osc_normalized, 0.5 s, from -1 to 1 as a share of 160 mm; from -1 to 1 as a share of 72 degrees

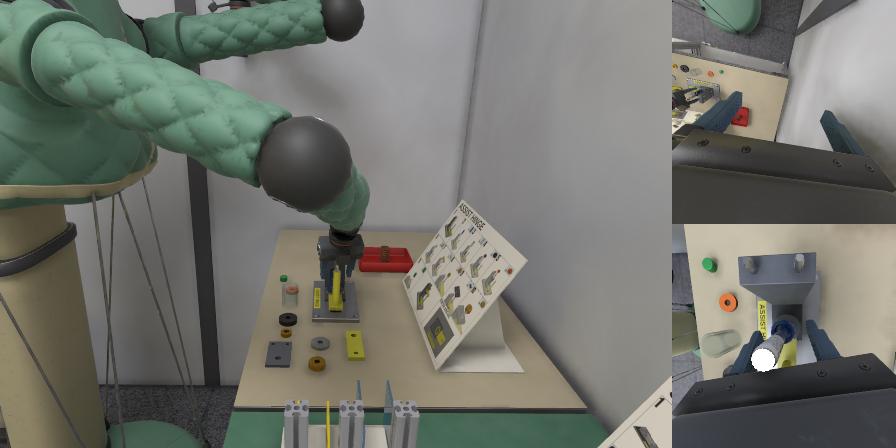R 624 76 88, -8 38 -92, 98 21 0, 60. L 302 577 641, 0 0 -100, 0 100 0, 110. Base. Camera 586 -992 602, 3 94 -33, 100 -2 3

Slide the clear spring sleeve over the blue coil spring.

[0.000, 0.005, 0.341, 0.000, 0.000, 0.000, -0.09, -0.002, 0.000, 0.000, 0.000, 0.000, 0.000, -1.00, 0.000, 0.000, 0.000]
